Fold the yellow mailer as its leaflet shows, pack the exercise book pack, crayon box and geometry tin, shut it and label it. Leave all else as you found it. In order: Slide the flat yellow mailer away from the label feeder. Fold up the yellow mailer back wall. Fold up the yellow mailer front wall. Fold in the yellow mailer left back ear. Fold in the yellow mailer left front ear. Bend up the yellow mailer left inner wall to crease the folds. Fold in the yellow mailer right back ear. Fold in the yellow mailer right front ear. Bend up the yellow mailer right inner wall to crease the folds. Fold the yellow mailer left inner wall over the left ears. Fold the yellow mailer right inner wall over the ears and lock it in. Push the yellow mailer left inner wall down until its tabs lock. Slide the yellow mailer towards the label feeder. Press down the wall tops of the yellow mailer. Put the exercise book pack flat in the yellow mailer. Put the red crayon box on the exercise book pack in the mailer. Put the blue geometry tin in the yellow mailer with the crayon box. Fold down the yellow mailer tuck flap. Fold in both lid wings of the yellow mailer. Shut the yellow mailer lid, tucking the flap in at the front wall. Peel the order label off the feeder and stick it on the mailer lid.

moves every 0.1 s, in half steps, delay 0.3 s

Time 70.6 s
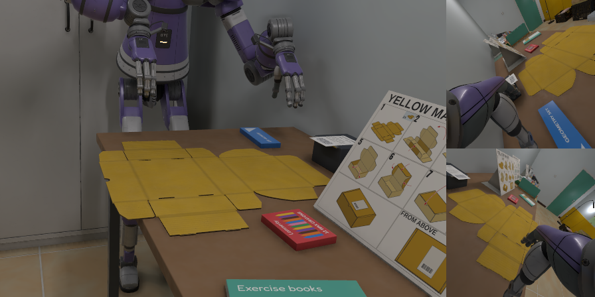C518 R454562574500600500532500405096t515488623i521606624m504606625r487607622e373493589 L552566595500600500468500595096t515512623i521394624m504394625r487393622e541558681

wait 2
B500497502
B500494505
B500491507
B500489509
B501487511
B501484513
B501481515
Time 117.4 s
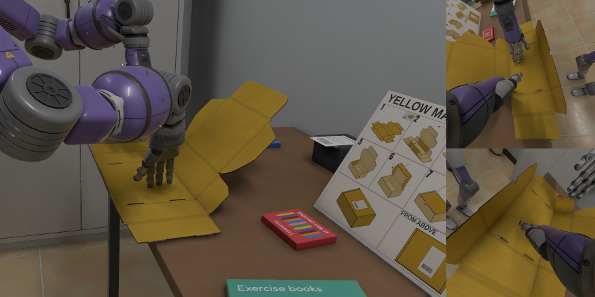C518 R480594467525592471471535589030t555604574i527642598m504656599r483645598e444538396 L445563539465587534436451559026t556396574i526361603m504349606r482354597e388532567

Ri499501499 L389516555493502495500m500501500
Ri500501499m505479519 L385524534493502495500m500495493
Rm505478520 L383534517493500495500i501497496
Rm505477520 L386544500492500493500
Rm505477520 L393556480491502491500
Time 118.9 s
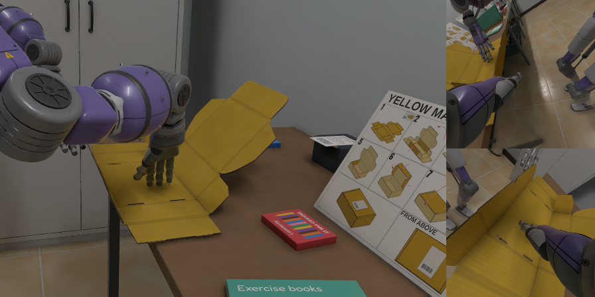C518 R480594467525593472471535589030t555604574i527644597m504654602r483645598e444538395 L400593542487598514432481571025t556396574i526360601m504353610r482355598e332509584

Rm505477519 L581466504516510514500
L573466490514508511500r498499498
L566472475513506507500
Rm504477519 L565482460511506508500
L557492449511508508500m500495494e589524472
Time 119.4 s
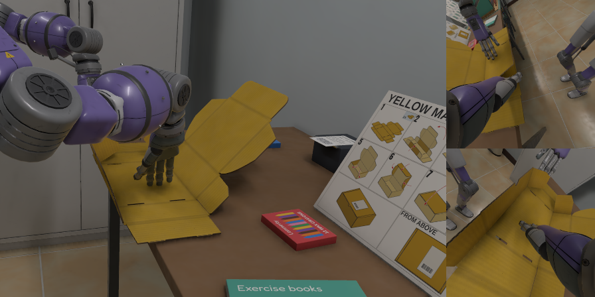C518 R480594467525593472471535589029t555604574i527644597m505653602r483645598e444538395 L420585547479594527443466575027t556396574i526360601m504350606r483356599e348526581

L538492438510508506500m499495493r501500501e577514474
Rm504477518 L517492437510508506500i501496495m500501500
L499496445510506506500i501496494m500501500
L493490461507504505500i501496493m500501500
Rm504478518 L501464488i501496493m500494493
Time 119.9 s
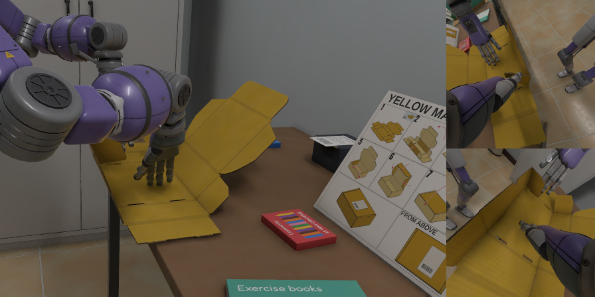C518 R480594467525593472471535589029t555604574i527644597m505653602r483645598e444538395 L432581537475590537450456574027t556396574i526360602m504349605r482355597e371533574

L511436517500502500500i501496493
L514416540i501497494
L510422542i501499498m500497496
Rm503479518 L506454526i500500499m500501500
Li500501500
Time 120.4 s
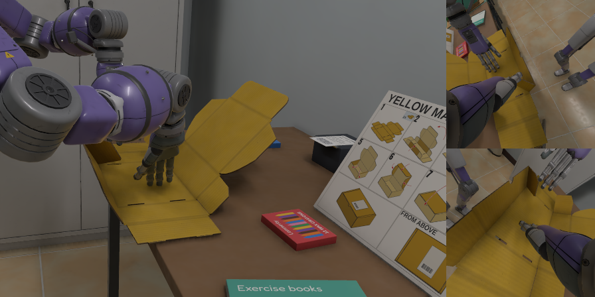C518 R480594467525593472471534589029t555604574i527644597m505653602r483645598e444538395 L433571532474587542454451574028t556396574i526357598m504349606r483355598e378533572

Li500501500m500496495
Li500497496
hold
hold
Rm503479518 L478514545493500495500m500497496
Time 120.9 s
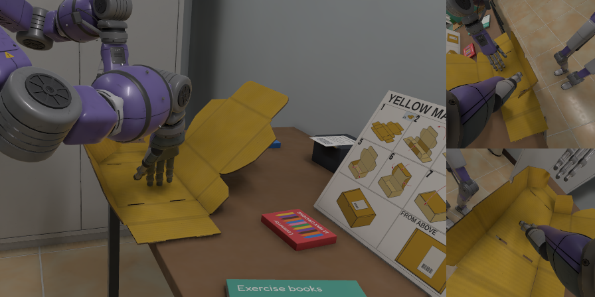C518 R480594467525593472471535589029t555604574i527644597m505653602r483645598e444538395 L434563536474587542454451574025t556396574i526361602m504352608r483355598e379528575

L451528588484500490500m500501500
L435540610478500487500
L434548608477502485500m500496495
L437558597477502485500
L438566590475502486500
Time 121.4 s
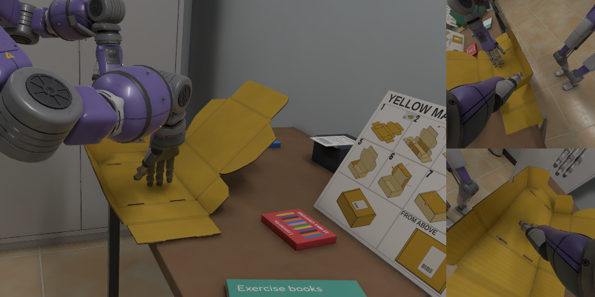C518 R480594467525593472471535589030t555604574i527644597m504653602r483645598e444538395 L428566547478591535452458577026t556396574i526360601m504352608r483355598e368526579

L437580584474502484500
Rm503479517 L441590573473502482500
L442604559473502482500m500501500
L452610542475502481500e488536486
L480610526486510478500m500496495
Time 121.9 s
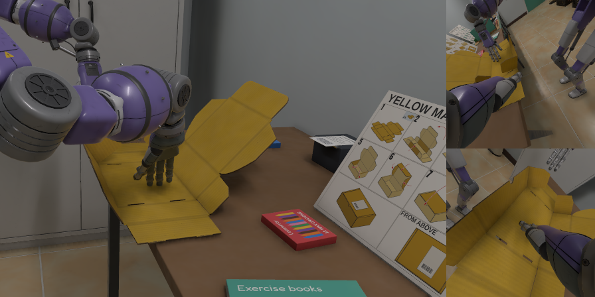C518 R480594467525593472471535589029t555604574i527644597m504653602r483645598e444538395 L412584570491599513449484585027t556396574i526360601m504349606r483355598e338511585

Rm504480517 L505604509499518476500
L526564471503514485500
L533518441504506494500
L526466449
L515438472m500501500r500500499
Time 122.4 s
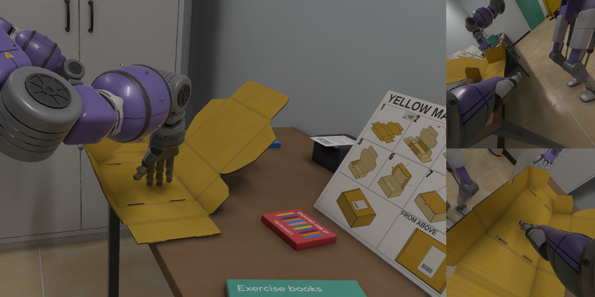C518 R480594467525593472471535589029t555604574i527644597m504653602r483645598e444538395 L406611578510600499455506589027t556396574i526360601m504350606r483355598e336523581

L522440495
L537454501498500501500m500496495r499499499
L546452492494496510500m500494493r499500500
L547440478490490516500r499499500
L555428463494492514500r499499499
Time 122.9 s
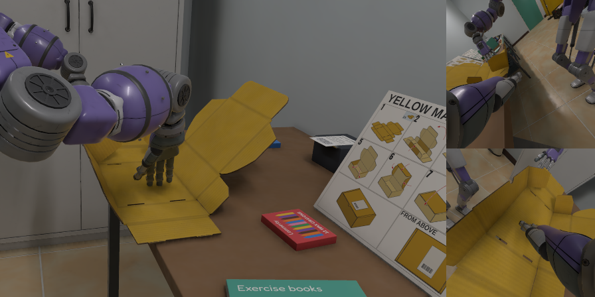C518 R480594467526593472471535589029t555604574i527644597m504653602r483645598e444538395 L411603569511599500456505590025t556396574i526360601m504352609r483356598e336520581

Rm503481517 L561424453500498509500m500501500r499499498
L559432443505500504500m500496495r500503502
L556442438506500504500m499494492r500499498e542504503
L557450444506504504500m499492490r500501500
L560448458505506502500m499493491r500496495
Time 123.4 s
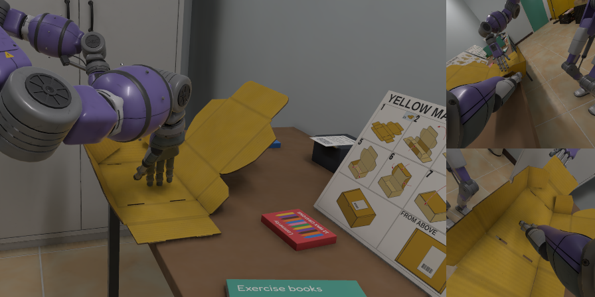C518 R480594467525593472471535589030t555604574i527644597m504653602r483645598e444538395 L425585561501600498453503588025t556396574i526360601m505353609r482357600e344521583

L537428484506504504500m499494491
L512404505510502506500m499495491
L502392508513500507500
Rm503480518 L511404490516500510500m500498494
L538438438522496513500m501501501
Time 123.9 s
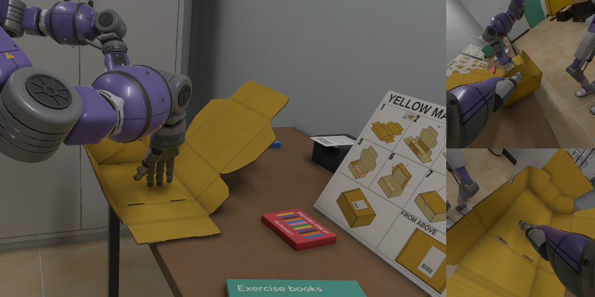C518 R480594467525593472471535589030t555604574i527644597m505654602r483645598e444538395 L436568552498600504455495589028t556396574i526360601m504348604r483359602e357522583

L564476396529494517500m501501504
Rm504481517 L562522401525498510500m500499501
Rm504481516 L548556431521502501500m500501503
L534580456516506496500
L529586465513506495500
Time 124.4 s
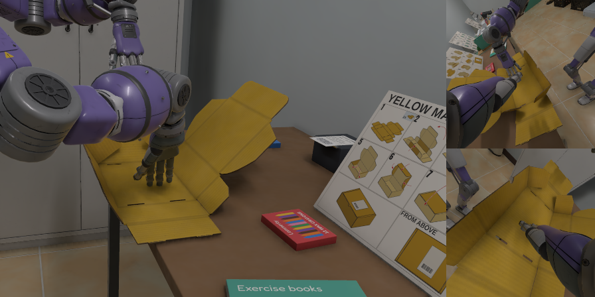C518 R480594467525593472471535589030t555604574i527644597m504654602r483645598e444538395 L444552539488596523455474585029t556396574i526359601m504345600r483358602e375519581

Rm503480517 L524590472512506496500m500499499e514530475
L519592475512508496500
Rm503481517 L516594483511508495500
L511592486509506495500
L505572493507504496500
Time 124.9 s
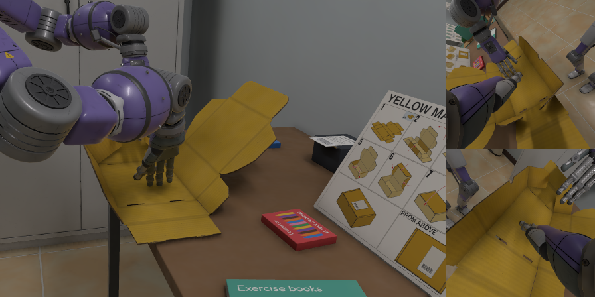C518 R480594467525593472471535589029t555604574i527644597m504653602r483645598e444538395 L452572529491592537458463582029t556396574i526359601m504345601r483358602e387528571

L499550503
L493538513500500500500
L488532520
L484530522
R500516491 L482530523m501502502
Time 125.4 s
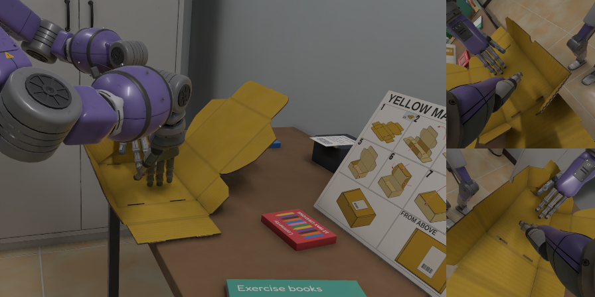C518 R480594467525593472471535589030t555604574i527644597m504654602r483645598e444538395 L453590527495590543460459581029t556396574i526359601m504345600r483358602e387535566

R500498500m504480517 L487526518i501498497
R498478510 Lm503506508
R497462517 Li503503503m503506508r500497496
R497450520490502498500m501487509 L493514508i504501500m503508510r500497495
R495430498496510505500m498506495 Li503504503m504509511r499497495
